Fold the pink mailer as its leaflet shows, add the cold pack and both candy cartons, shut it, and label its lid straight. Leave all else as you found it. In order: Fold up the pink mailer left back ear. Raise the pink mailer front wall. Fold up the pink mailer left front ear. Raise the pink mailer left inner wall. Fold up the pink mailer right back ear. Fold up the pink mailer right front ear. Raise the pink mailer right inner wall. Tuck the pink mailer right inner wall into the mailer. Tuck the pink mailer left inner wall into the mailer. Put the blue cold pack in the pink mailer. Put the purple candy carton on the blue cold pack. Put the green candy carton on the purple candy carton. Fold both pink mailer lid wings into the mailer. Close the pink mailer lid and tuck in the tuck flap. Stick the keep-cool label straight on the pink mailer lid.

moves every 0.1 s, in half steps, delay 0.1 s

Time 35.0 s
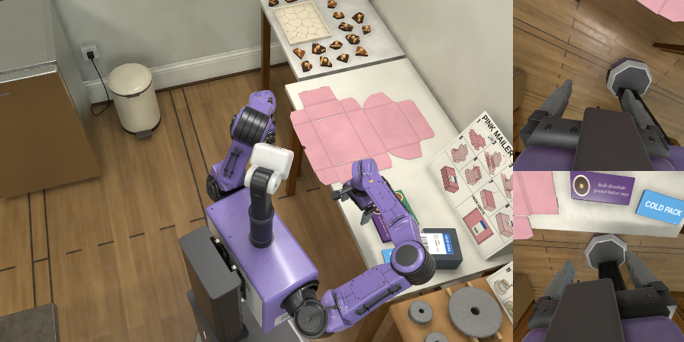C554 R583866476500600500551500414094e599794396 L508866548500600500551500414094e499762481

hold
R500496500 L500496500
R500486500e500486500 L500486500e500486500
R500470500e500470500 L500470500e500470500
R500454500e500454500 L500454500e500454500
R499440498e499444498 L500440500e499446496
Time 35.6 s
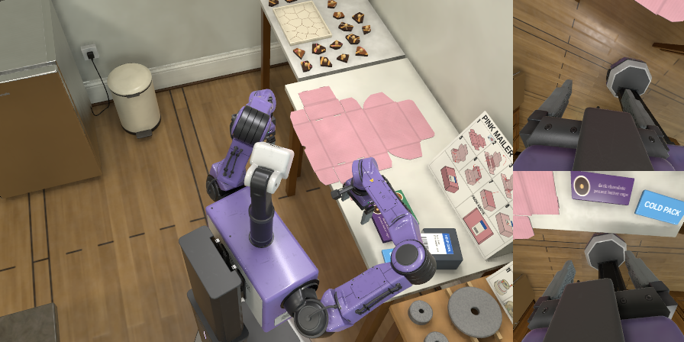C554 R583864476500600500551500414094e599792396 L508864548500600500551500414094e499760480

R499434498e499440498 L500434500e498444494
R500436500e499440498 L500436500e498444494
R500440500e500444500 L499440498e499444498
R500442500e500444500 L499442498e499444498
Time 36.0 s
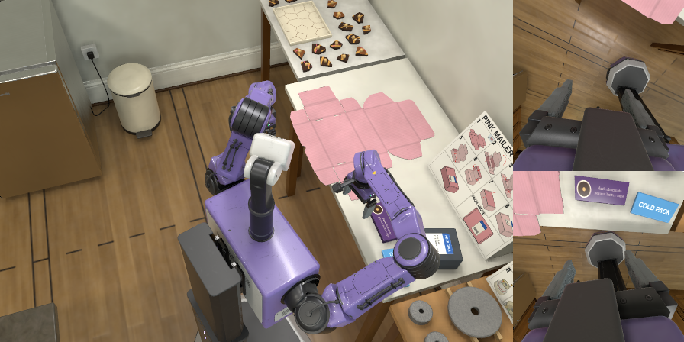C554 R583854476500600500551500414094e599783395 L508854548500600500551500414094e499751479

R500442500e500444500 L500442500e499444498
R500444500e500444500 L500444500e500444500
R500446500e500444500 L500446500e501444502
R500446500e500444500 L500444500e501444502
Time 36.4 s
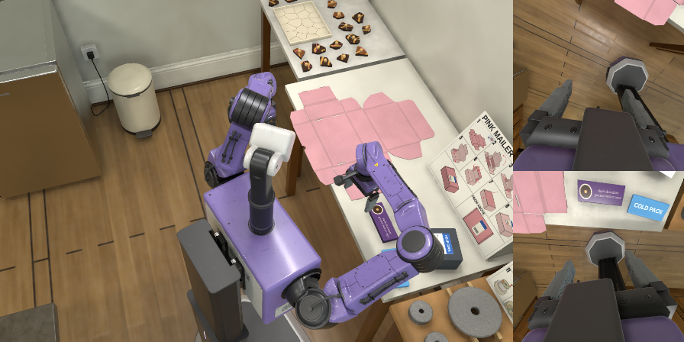C554 R583843476500600500551500414094e599772395 L508844548500600500551500414094e498740479

R500448500e500444500 L500446500e500444503
R500446500e500444500 L500446500e500444500
R500450500e501446502 L500450500e501444504
R500458500e504452502 L500460500e503448508
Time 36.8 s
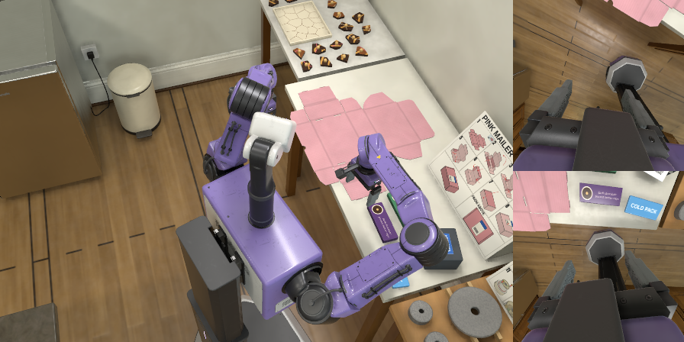C554 R583836476500600500551500414094e599765395 L508836548500600500551500414094e498733479

Re504468502 L500476500e503464508
hold
R500498500
hold
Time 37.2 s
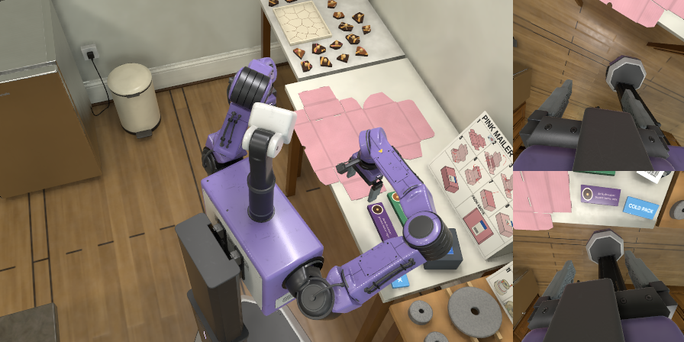C554 R583831476500600500551500414094e599759396 L508831548500600500551500414094e499726481

hold
hold
hold
B500500502
B501500508
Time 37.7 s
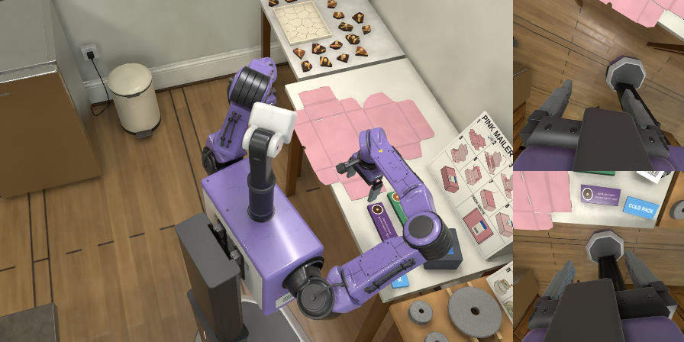C554 R583830476500600500551500414094e599759396 L508831548500600500551500414094e499726481

B502500515
B504500523
L498500501 B505500530
B506500537
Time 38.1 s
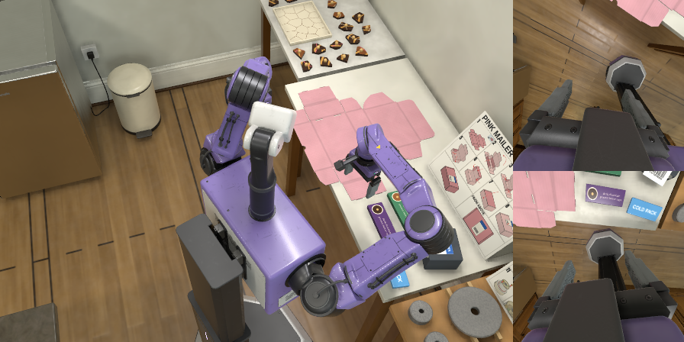C554 R581830481500600500554500416094e600759400 L503831549500600500555500416094e497726481

B507500543
R498500501 B508500549
L497500500 B509500556
B509501562
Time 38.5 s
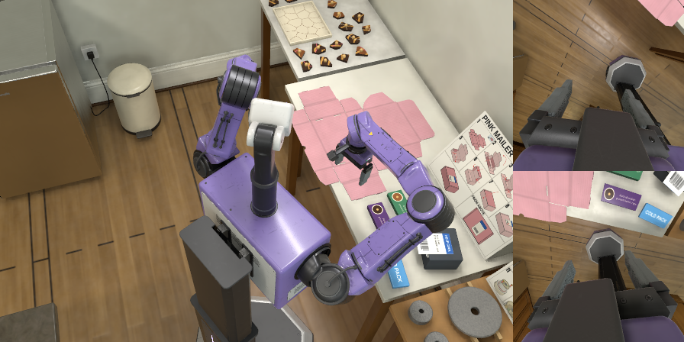C554 R575830492500600500564500423094e604759413 L489831550500600500564500424094e493726483

B510501567
B511501571
R498498501 B512501575
B513501580
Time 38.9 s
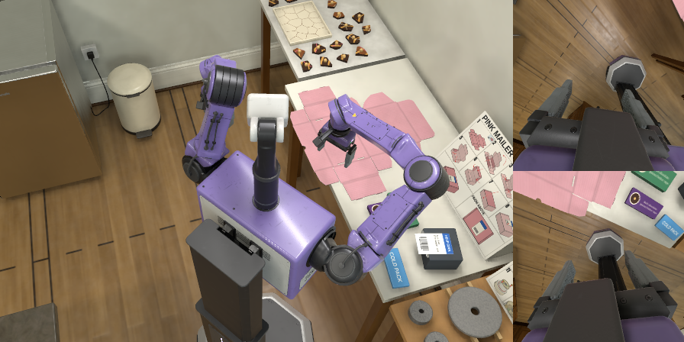C554 R563830509500600500577500437094e606759435 L468831549500600500578500437094e484726484

B513501584
B514501587
R497500500 L497498500 B514501589
B515501591
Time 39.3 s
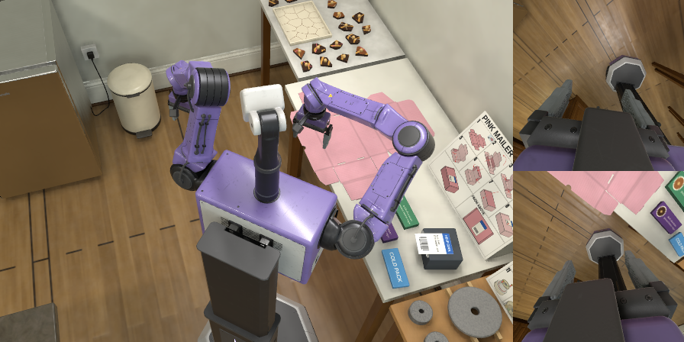C554 R544830526500600500590500456094e603759464 L442831543500600500590500456094e474726483

B514501592
L499500498 B515501593
B515501594
B515502594
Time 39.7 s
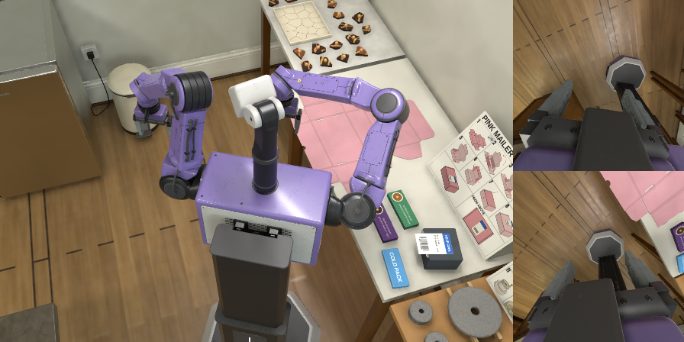C554 R517830539500600500599500483094e589759500 L414831527500600500599500484094e460726478

B514502594
B514502591
B514502588
B514501586
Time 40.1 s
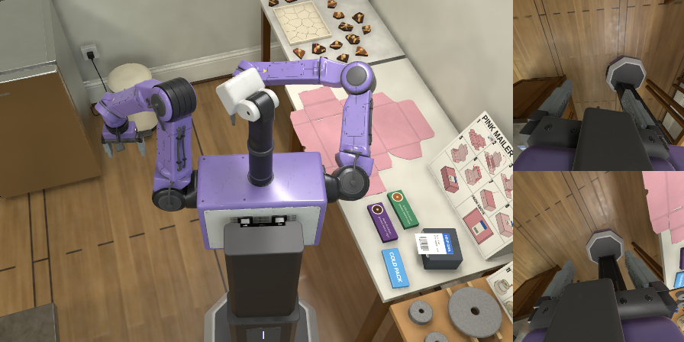C554 R490830545500600500600500509094e570759525 L393831507500600500600500509094e451726471

B513501583
B512501580
B512501577
B511501572
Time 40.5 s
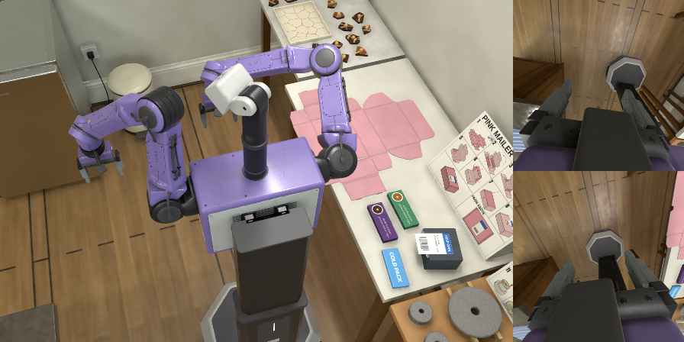C554 R466830544500600500595500531094e548759542 L380831485500600500595500531094e444726463

B511501566
L501498502 B509501561
R503500500 B509501555
B508501549
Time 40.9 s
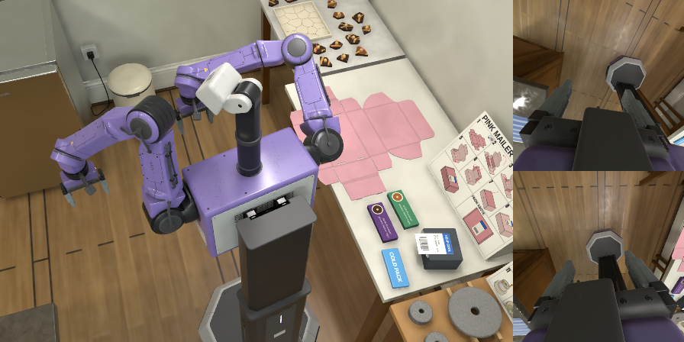C554 R448830539500600500588500547094e529759552 L374831467500600500588500547094e440726456

B507501543
L501500502 B505501537
B504501530
R503498500 B504501522
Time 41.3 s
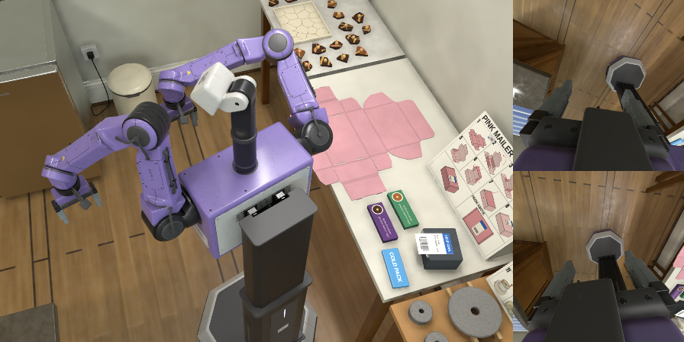C554 R438830535500600500584500555094e519759555 L371831457500600500583500555094e439726452

L501500502 B503501515
L501500504 B501501508
B503501503
R503500500 B512501501
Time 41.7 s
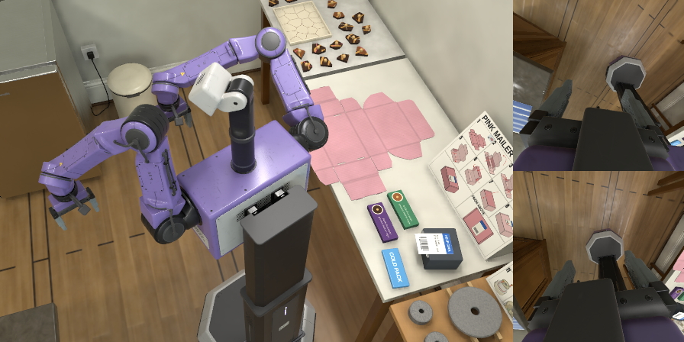C554 R435830534500600500581500558094e514759557 L370831453500600500581500558094e438726450

B525501499
B537500496
B549500493
B558500494
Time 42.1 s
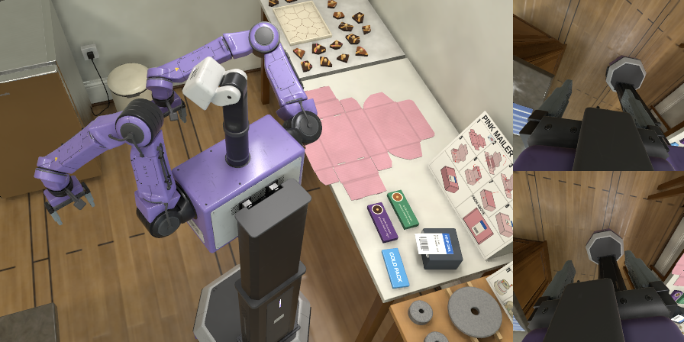C554 R429830541500600501581500559094e508759564 L365831460500600501581500559094e434726456

B566500495
B570499494
B572499495
B571499496
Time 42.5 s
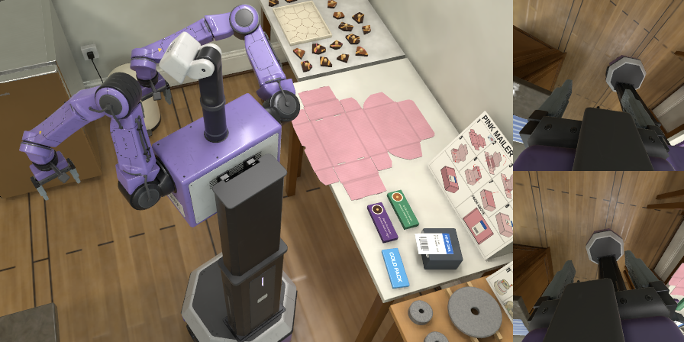C554 R414830563500600500581500558094e494759584 L349831482500600500581500558094e419726477

L500500500 B568499498
B562499498
B554499499
B544499499
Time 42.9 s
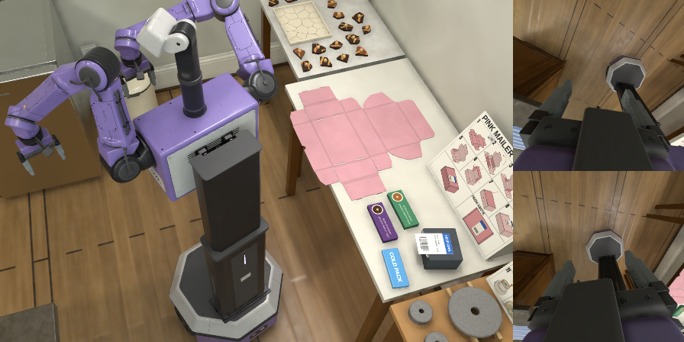C554 R398831586500600500582500558094e479759606 L334831505500600500581500558094e403726499

B533499500
B520499501
B508499501
B501499498
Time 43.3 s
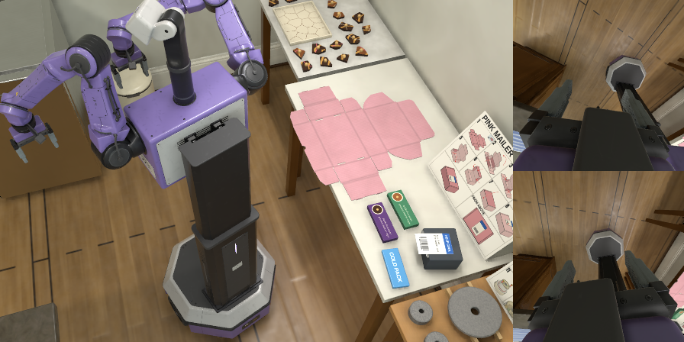C554 R392831596500600500582500557094e471759618 L327831515500600500582500558094e395726511

B500499492
B502499484
B504499477
B505499471
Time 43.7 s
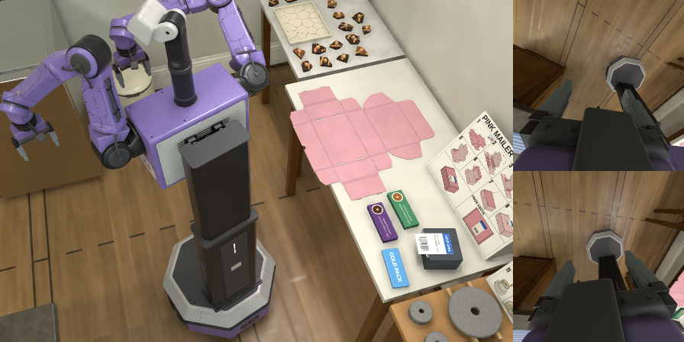C554 R395830596500600500583500555094e473759618 L327831518500600500583500555094e395726513

L499500506 B506499465
R503498500 B506499459
B507499453
L503498500 B508499448
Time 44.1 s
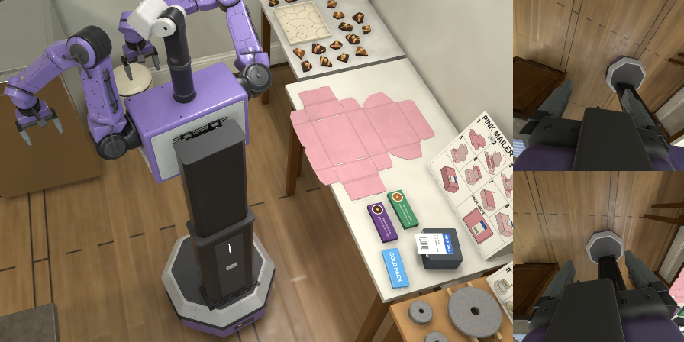C554 R402830605500600500589500546094e482759618 L327831534500600500588500547094e394726520

B509499443
R501502504 B510499438
B511499433
L501500502 B512499429
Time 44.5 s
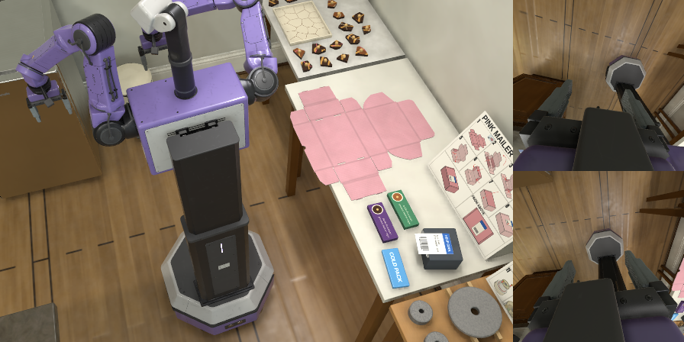C554 R416830616500600500595500531094e497759615 L331831558500600500595500532094e394726533

B512499425
B512498421
B513498417
B513498415
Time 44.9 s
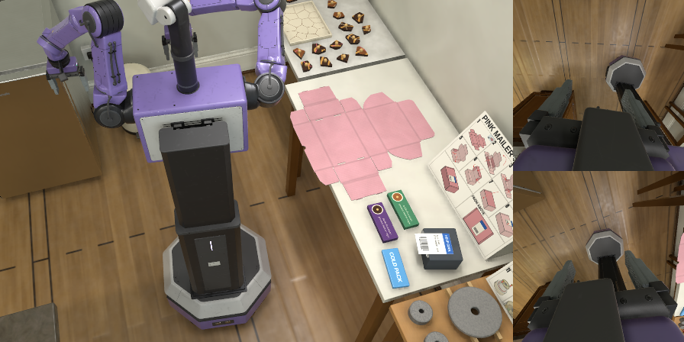C554 R437830627500600500599500511094e515759610 L341831588500600500599500511094e398726550

B514498414
B514498411
B515498409
B514498408
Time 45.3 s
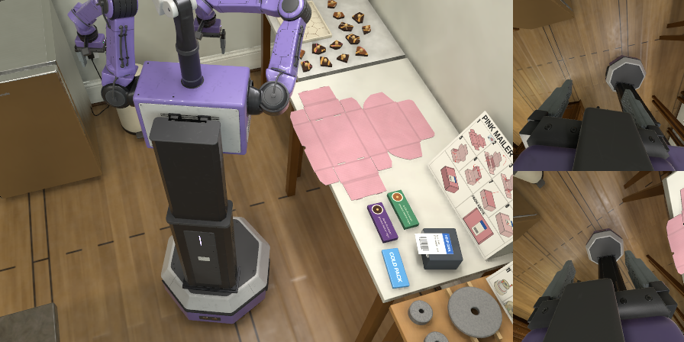C554 R463830633500600500599500486094e534759598 L360831619500600500599500487094e406726568

B514498407
B514498407
B515498406
B515498407
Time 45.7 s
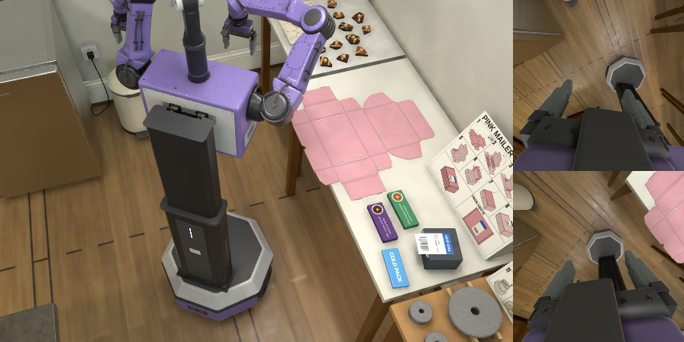C554 R491830633500600500592500461094e551759581 L389831646500600500592500462094e420726585

R502500499 B514498408
B514498410
B513498411
B513498413
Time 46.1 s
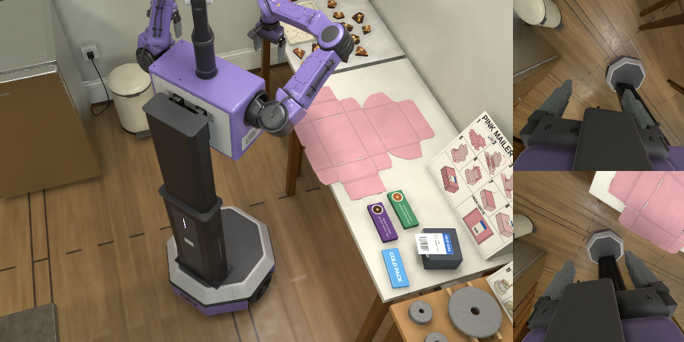C554 R522830625500600500578500437094e565759555 L427831666500600500578500437094e441726600

B513498416
B513498419
B512498423
B511498426
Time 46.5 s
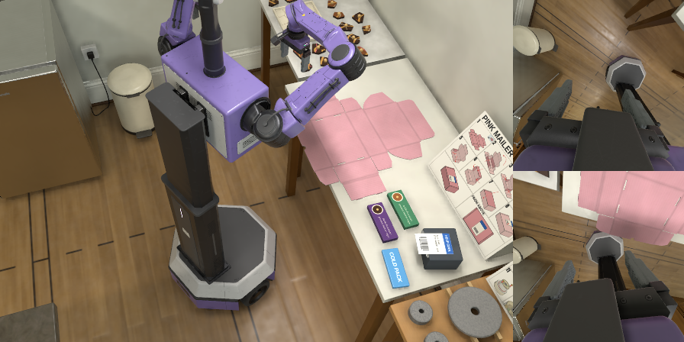C554 R541830614500600500563500423094e569759539 L456831673500600500564500423094e455726605

B510498430
B509498434
B509498439
B508498444
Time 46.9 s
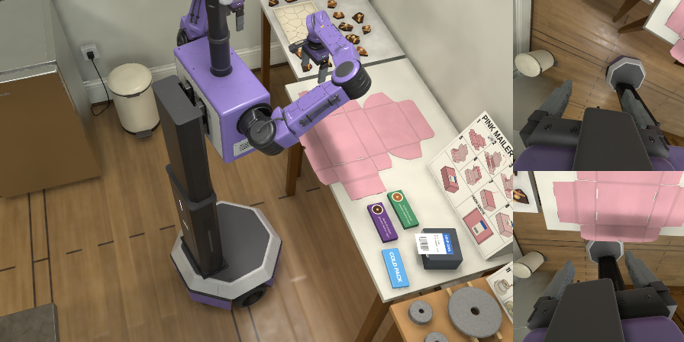C554 R556830600500600500547500412094e570759521 L484831674500600500548500412094e471726607

R498500501 B507498450
L498500501 B506498455
B506498460
B505498466
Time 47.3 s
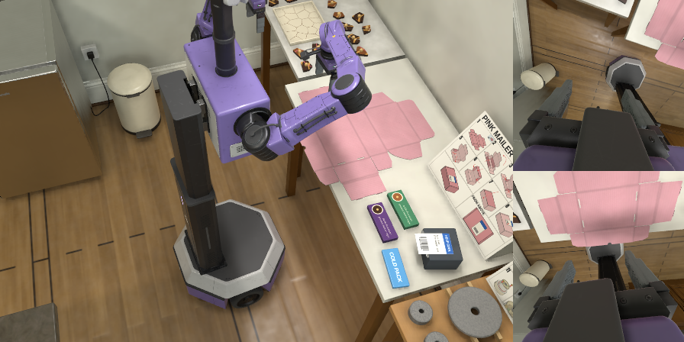C554 R566830588500600500535500406094e568759507 L505831672500600500535500406094e483726607

B504498473
L497500500 B502498478
B501498484
R498498504 L496500501 B501498490
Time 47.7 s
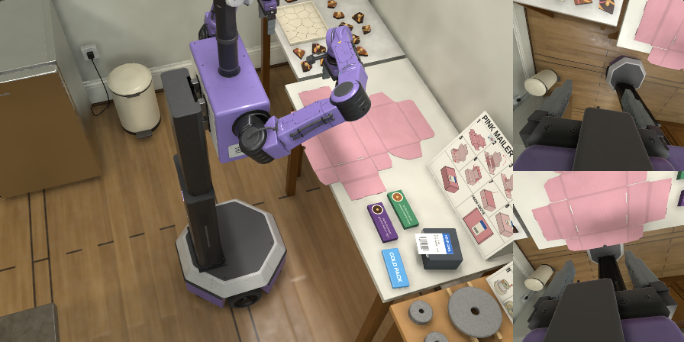C554 R570830582500600500529500404094e567759500 L514831670500600500529500404094e489726607

R497498502
hold
hold
hold
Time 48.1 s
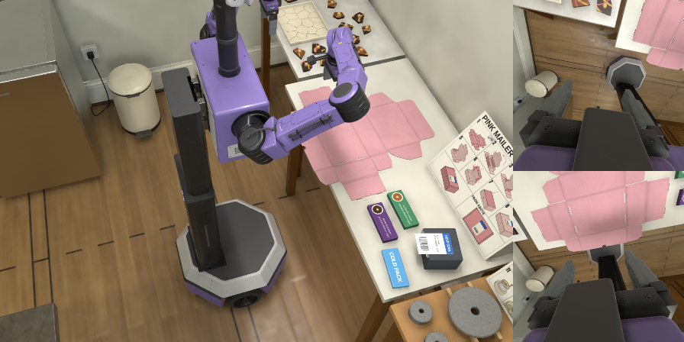C554 R570830581500600500528500404094e566759499 L516831669500600500528500404094e490726606

hold
B500500500
L499504496500500503500
L502514489496502508500e508502511
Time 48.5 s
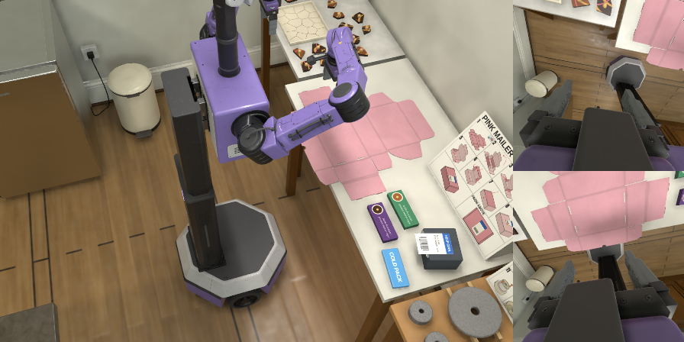C554 R570830581500600500528500404094e566759499 L516831669500600500528500404094e490726606

L500532477490506517500e516504525
L501548462486510528500e524506542
L498566447483514538500e536512555
L497576432482518546500e545520567
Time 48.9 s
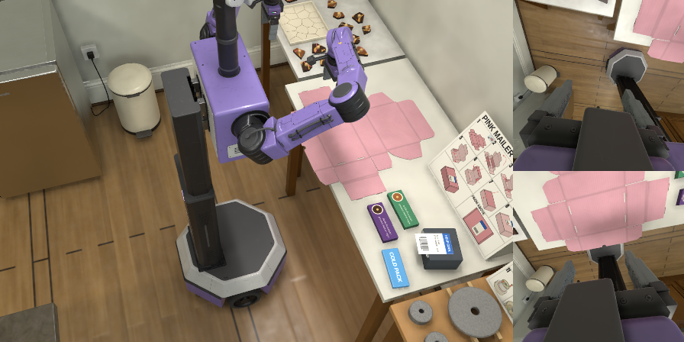C554 R570830581500600500528500404094e566759499 L516836665490599495525498403094e492727610

L497584422483522550500e551528579
L501586414485526551500e555538591
L506588411489528548500e557548600
L516586408494532539500e556560605
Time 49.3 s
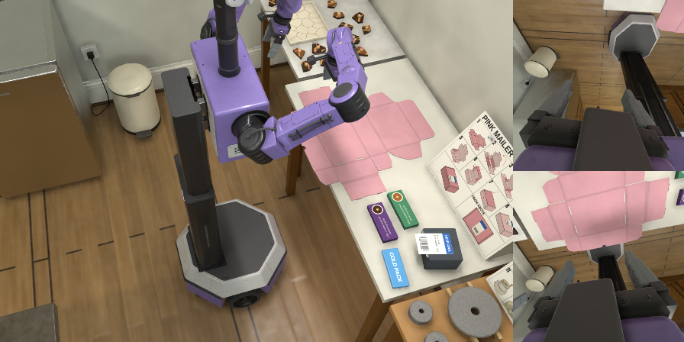C554 R570830581500600500528500404094e566759499 L515850653461592489514494401094e500731621

L531582407499532528500e551572609
L549576406504530515500e544580609
L572566406506524498500e534588609
L592556409508514481500e525594606
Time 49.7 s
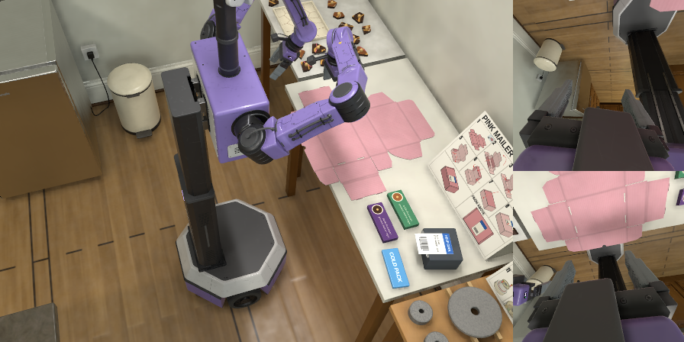C554 R570830581500600500528500404094e566759499 L522864636445584499495495400094e511745642

L611542415509502468500e513594600
L624526425508490457500e502594593
L632510439507478450500e491592584
L633494458506468448500e482584576
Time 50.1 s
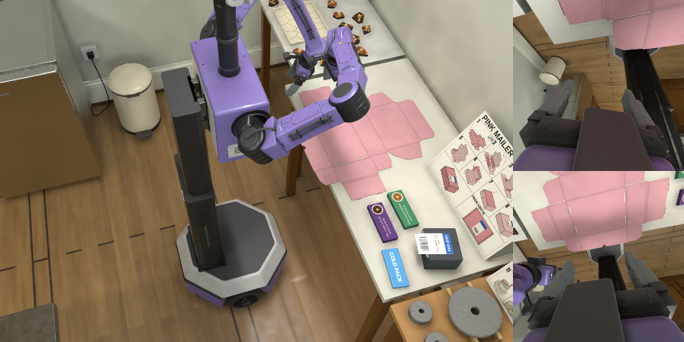C554 R570830581500600500528500404094e566758499 L541870623462593503496501400094e513760657

L628484477506462448500e477580567
L618476494504458452500e473568558
L602474506503460458500e475558546
L581474515501466464500e475544536
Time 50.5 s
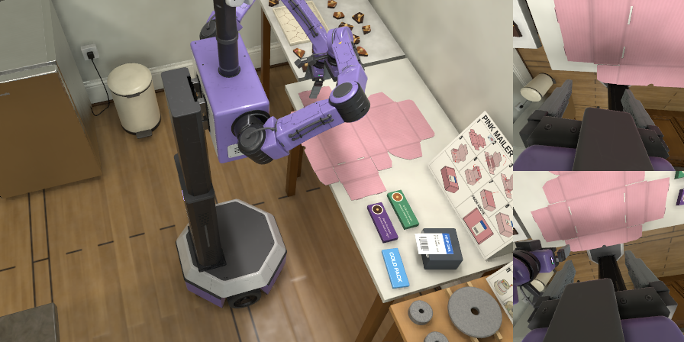C554 R570830581500600500528500404094e566759499 L559867620485599501515503401094e511770665

L558478514501474474500e481530524
L536486511500484483500
hold
hold
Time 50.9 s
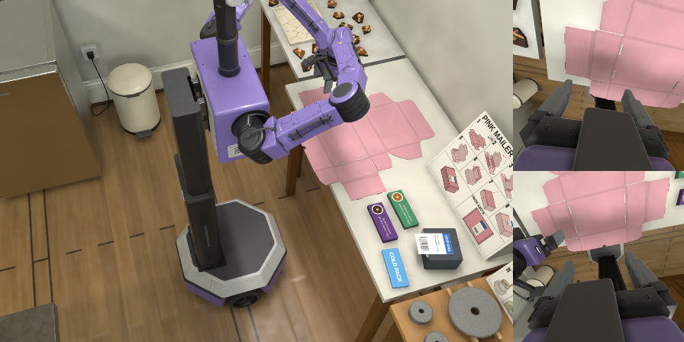C554 R570830582500600500528500404094e566759499 L568864623500600500529500404094e508776670

hold
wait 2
R503502500500502497500
R507504502502506496500
R512506503502510493500
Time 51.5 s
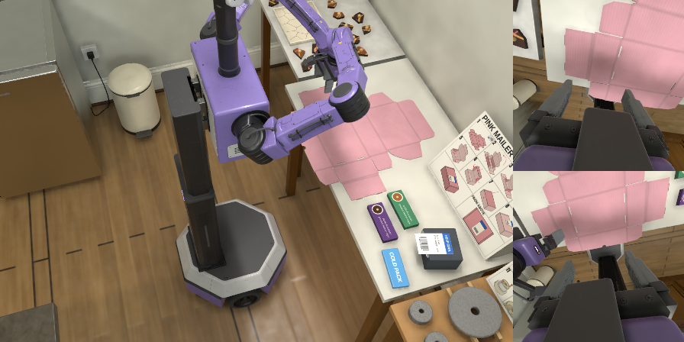C554 R571830582501600500527500404094e566759499 L568864623500600500530500405094e507776670

R518510504506516491500
R524512505508520487500
R529514506510526483500
R533514508511530482500
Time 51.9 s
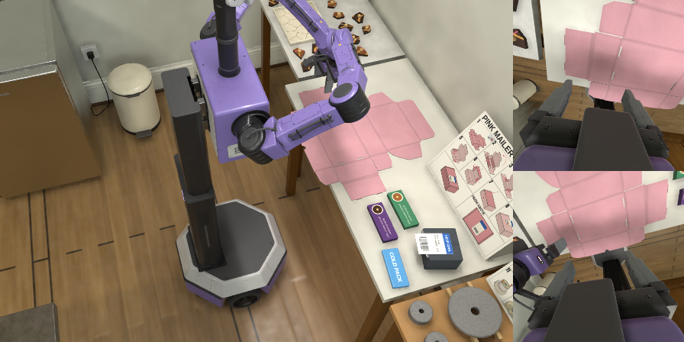C554 R574832582506600503519502402094e566759499 L568864623500600500530500405094e507776670

R537516510514532479500
R540516513519534478500
R542516516523538478500
R542514519529540478500
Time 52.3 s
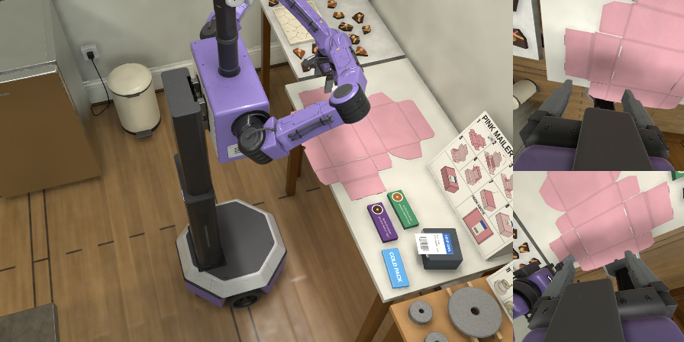C554 R581835584520597510498510401094e567759498 L568864623500600500530500405094e507776670

R541514522534542479500
R538512524538542481500
R533510528544542485500
R527508532546540488500e508512487
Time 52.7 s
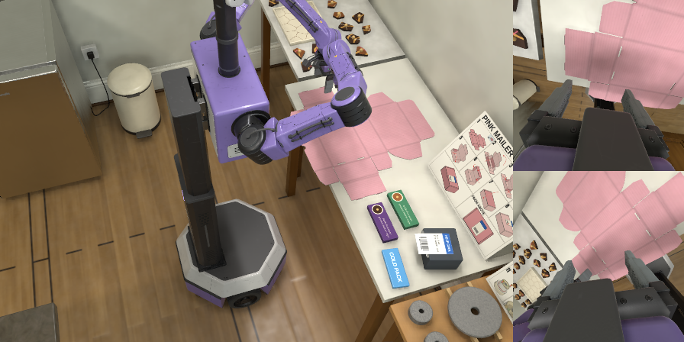C554 R586837588533592520480528406094e567760497 L568864623500600500530500405094e507776670

R521506534552538493500e506510485
R512504536556536498500e505508486
R500504537558534504500e506510485
R489502538560530513500e505510486
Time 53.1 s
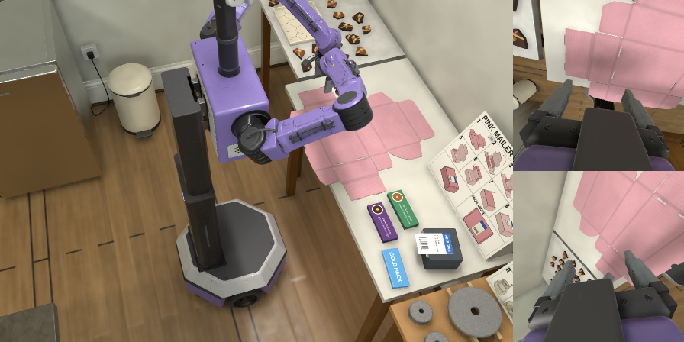C554 R590838593542583537463553424094e568762495 L568864623500600500530500405094e507776670

R477502540562524519500e506512485
R464502539562520526500e505512484
R450504537560514533500e505512484
R435504533555510541500e505512484
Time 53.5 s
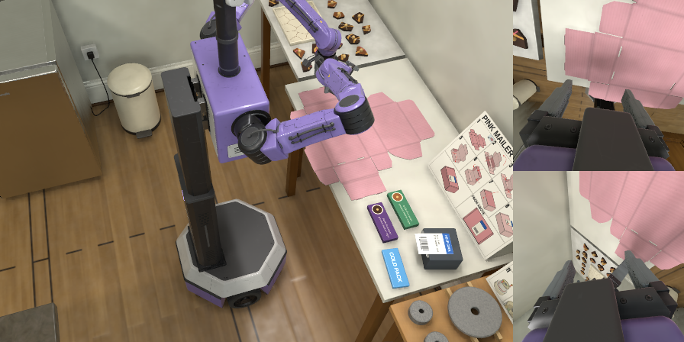C554 R586838600541571558447570452094e569764492 L568864623500600500530500405094e507776670

R423506527550504547500e505512484
R413508520545500554500e505512484
R403514510539496559500e505512484
R394516502531494564500e505514484
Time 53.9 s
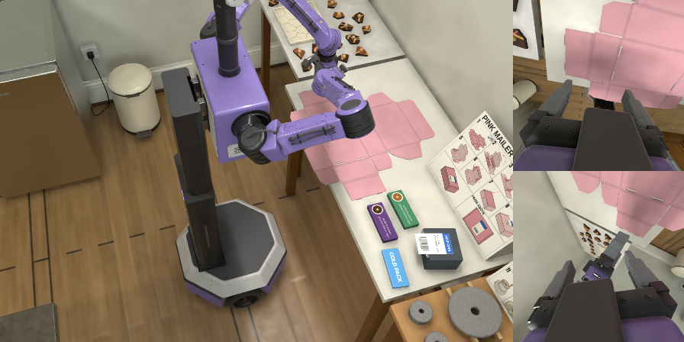C554 R574839604526561575428564473094e570766490 L568864623500600500530500405094e507776670

R388520491523492568500e505514484
R384522482513488568500e504512485
R378522474504476559500e503508488
R386520468497450532500e500500493
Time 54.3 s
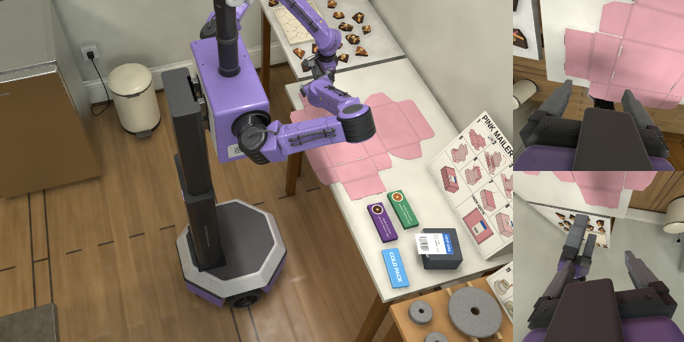C554 R556843603501555583411538475094e571768488 L568864623500600500530500405094e507776670

R409522461492426496500e496490501
R440532450488408467500e492482506
R471548434482404449500e491478512
R499558421475406444500e491478512
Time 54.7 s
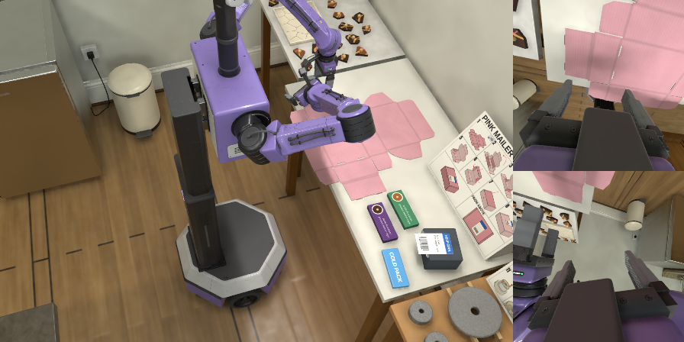C554 R541846596470560574427536441094e571767487 L568864623500600500530500405094e507776670

R523564410469414441500e491478512
R547564405466422441500e491480512
R568560404463432443500e491480512
R582552406461440444500e491482512
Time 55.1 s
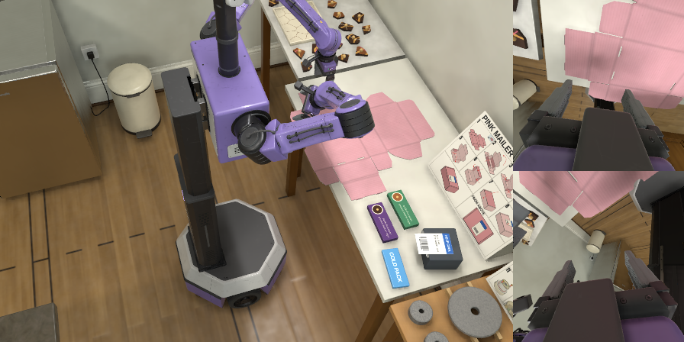C554 R544857582463581546476539411094e569764488 L568864623500600500530500405094e507776670

R593540413461450447500e491482512
R594528422463456450500e491484512
R593518431467464455500e493484510
R586508441470470460500e493486510
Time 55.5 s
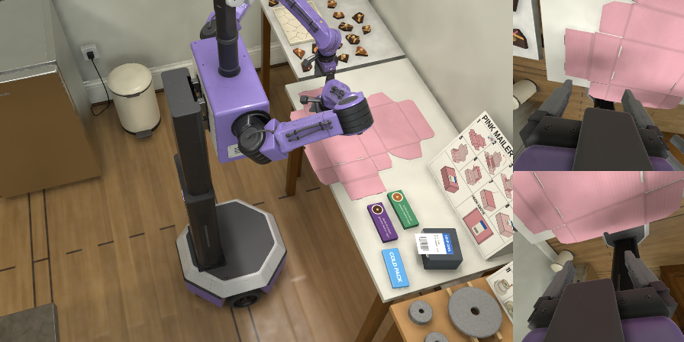C554 R558864568479596519512521403094e568762490 L568864623500600500530500405094e507776670

R576502451475476466500e493488508
R561500462480482473500e495490506
R545498474486486481500e496494505
R531496484490492487500e498494504
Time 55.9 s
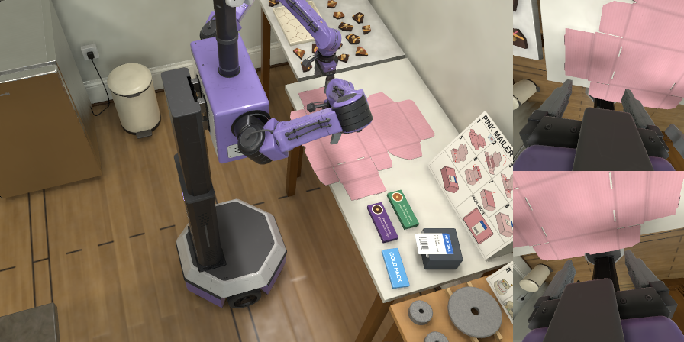C554 R570864560496600503528504404094e567760490 L568864623500600500530500405094e507776670

hold
R506498498
R500500500499500498500
hold
